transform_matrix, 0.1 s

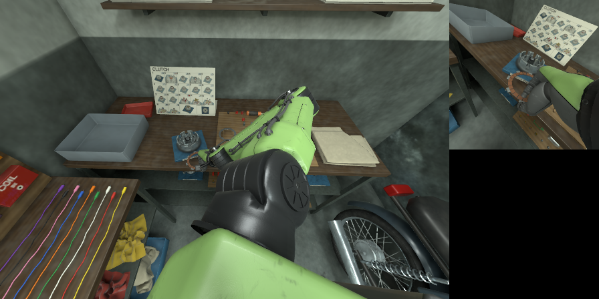R 328 -361 86, 18 19 -97, 72 -70 0, 4, tips 15 34 124, 16 60 125, 7 45 63, -10 43 56. Base. Head -66 52. Camera 80 -70 695, 25 -56 -79, -91 -41 0
matrix: 0.675 0.716 0.178 0.328 0.692 -0.698 0.186 -0.361 0.258 -0.002 -0.966 0.086; gripper: 0.004; thumb: 0.015 0.034 0.124; index: 0.016 0.060 0.125; middle: 0.007 0.045 0.063; ring: -0.010 0.043 0.056
base: 0.000 0.000 0.000
head: -1.153 0.909

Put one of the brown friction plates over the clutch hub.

matrix: 0.675 0.716 0.176 0.329 0.692 -0.698 0.185 -0.360 0.255 -0.003 -0.967 0.086; gripper: 0.000; thumb: 0.017 0.047 0.120; index: 0.018 0.048 0.121; ring: -0.010 0.042 0.056
base: 0.015 0.001 0.085
